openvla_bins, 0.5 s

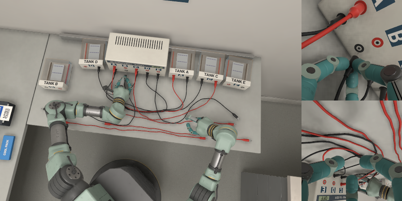R 198 103 1168, -51 -20 84, -83 35 -42, 25, tips 0 -20 147, 18 11 147, -18 11 147. L -143 -115 1273, 12 -77 62, 5 -62 -78, 7, tips 0 10 147, 12 -6 146, -11 -6 147. Base. Camera 1242, 0 -25 -97

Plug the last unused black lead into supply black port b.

128 128 128 128 128 128 45 128 128 128 128 128 128 128 128 128 128 128 128 128 128 128 0 128 128 128 128 128 128 128 128 128 128 128 128
